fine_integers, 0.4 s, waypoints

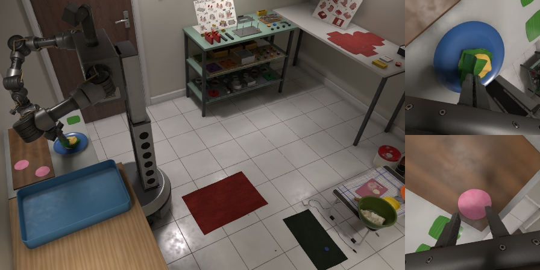R 503 -214 66, -1 0 -100, 77 -64 -1, 47. L 343 57 94, -30 -27 -92, -67 -62 40, 3. Base. Camera 184 1646 1376, -31 -67 -67, -91 42 1
50271,-21379,6619,-28419,-13290,86,4710,34256,5710,9382,25267,-11066,-2357,280,0,0,0

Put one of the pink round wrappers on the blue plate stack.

50505,-21661,6574,-28473,-13283,67,4710,34270,5543,9300,25215,-10715,-2367,399,-4,0,1
